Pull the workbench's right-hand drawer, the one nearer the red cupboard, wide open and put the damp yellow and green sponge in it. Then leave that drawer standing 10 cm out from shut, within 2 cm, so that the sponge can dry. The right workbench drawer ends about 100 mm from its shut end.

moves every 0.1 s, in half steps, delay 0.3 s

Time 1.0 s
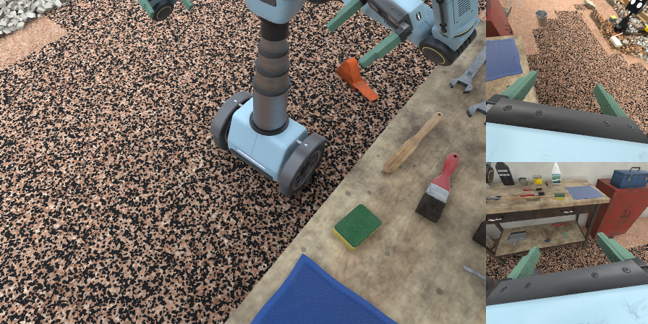C556 R452634467550539423425476439110e421677548 L551605387425558469465503593110e627635430

hold
L499510494
L495524483500496500495
L490542467498494498500
L484560454498492498495
L481574447496490499500
L478580441496488499495
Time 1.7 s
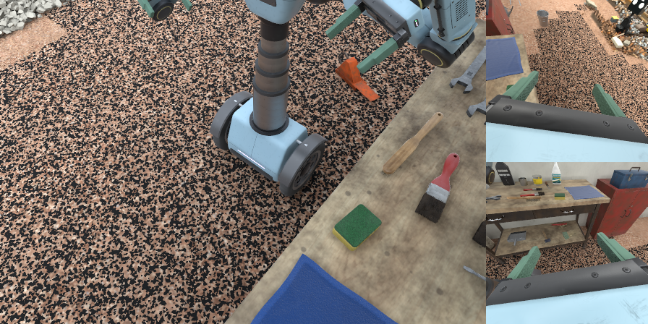C556 R452634467550539423425476439110e421677548 L550609385425558468463504593105e626637430

L475582439496488501500
L471584440496486499495
L468584443496486499500
L466582443496484499493
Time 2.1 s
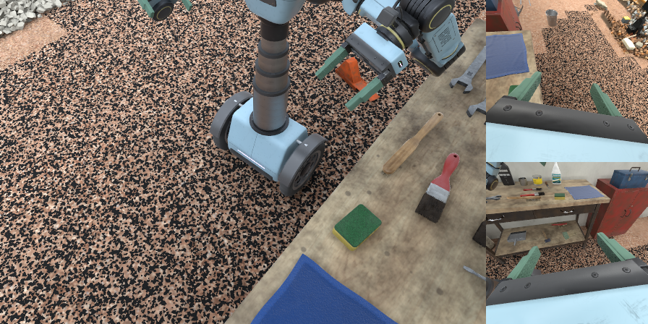C556 R452634467550539423425476439110e421677548 L546625372429558461456507590095e625644430

L462582444496482499500
L454580445494482499493
L453576451495482495500e469504475
L454568457496482489500e446532469
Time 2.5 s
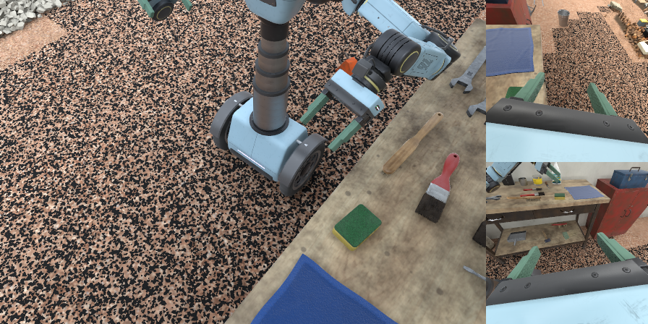C556 R452634467550539423425475439110e421677548 L538646358436558450445511583083e624647430

L449564462497480480492e421550463
L442562467498474468500e391554458
L433560475501470459493
L426556482501472457500
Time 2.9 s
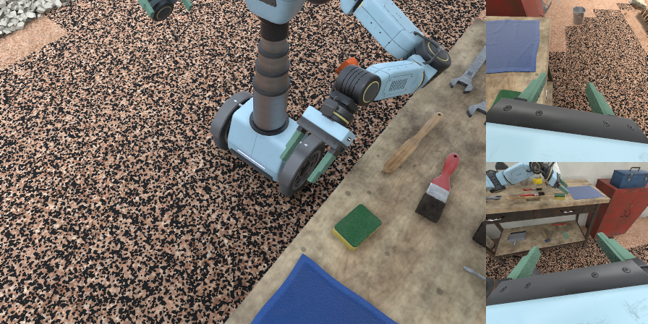C556 R452634467550540423425475439110e421677548 L529661349446560441437517576070e618650426

L429558488500472455492
L445566489500472453500e373500479
L468572491498472454494e398480483
L494568491492476453500e425472487
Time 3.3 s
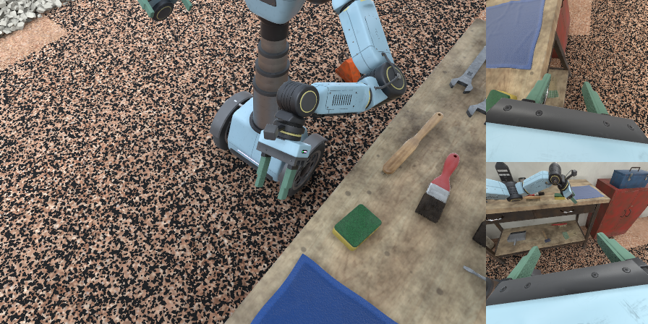C556 R452634467550540423425475439110e421677548 L514674344478572434431537563055e591659417

L518564489487480449489e440474492
L537566490485480450500e449480497
L549568491486482452500e451488500
L556564492488484455500e459498507
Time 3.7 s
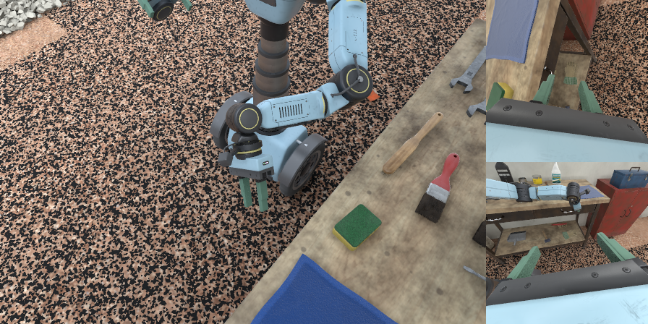C556 R452634467550539423425476439110e421677548 L509689342518570431439563548040e568657413

L554554495492488465500e463504506
L540540497494490475500e473504509
L526522498497494484500e483502505
L510510500499498494500e492500501
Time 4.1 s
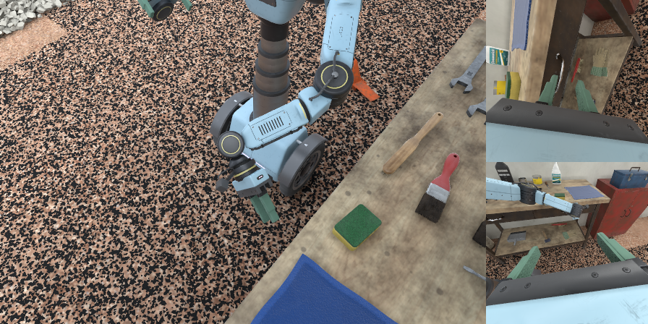C556 R452634467550539423425476439110e421677548 L520703340549551430460585534036e557654413

hold
hold
L511506494
L526512485e511490494
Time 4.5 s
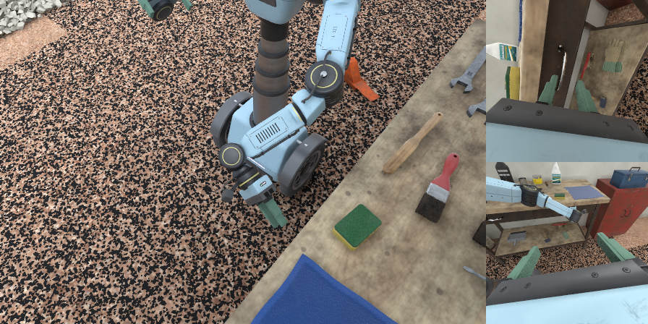C556 R452634467550539423425476439110e421677548 L525707340556544430467589530036e553655414

L544518474e514484489
L553520466e519484491
L551524467e511488494
L545522468502500500500e504492497
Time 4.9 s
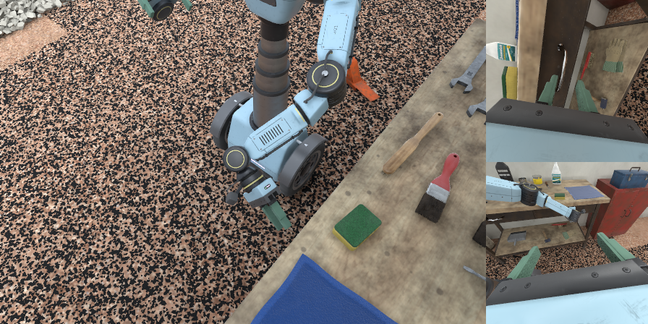C556 R452634467550539423425476439110e421677548 L529708338556544430467589530036e554654414

L535520468e496502503
L529520471
L520518476
L513512483500500502464
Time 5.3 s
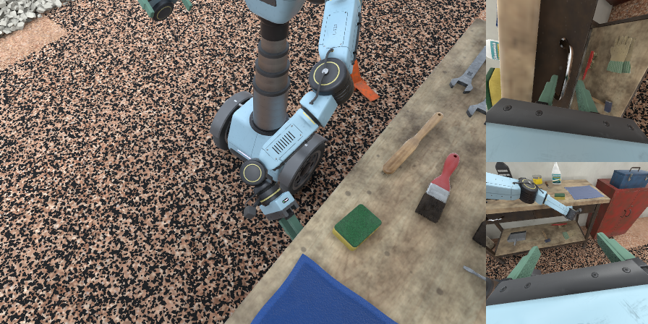C556 R452634467550539423425476439110e421677548 L540713330556545430467589531036e557651412

L507506491
L503502495
hold
hold
